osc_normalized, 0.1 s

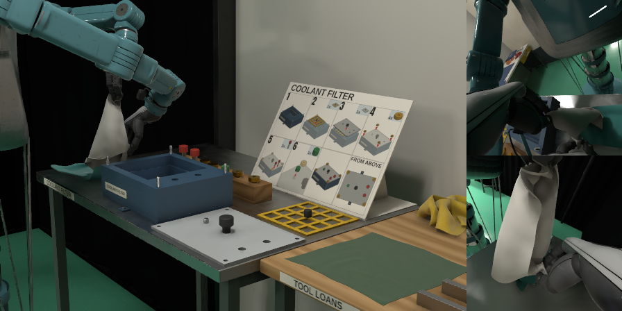R 440 -55 73, -36 -16 -92, -8 99 -14, 3, tips 16 41 121, 20 56 123, 4 62 123. L 406 -66 245, 6 6 -100, 71 70 8, 0, tips 16 -45 122, 21 -57 125, 4 -53 123. Base. Camera -447 -1663 511, 60 76 -24, 79 -62 0

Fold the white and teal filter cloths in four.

[0.000, 0.000, 0.000, 0.000, 0.000, 0.000, 1.00, 0.000, 0.000, 0.000, -0.003, -0.006, 0.005, 0.000, 0.000, 0.000, 0.000, 0.000, 0.000, 0.000, 0.000, 0.000, 1.00, 0.000, 0.000, 0.000, 0.000, 0.000, 0.000, 0.000, 0.000, 0.000, 0.000, 0.000, 0.000]
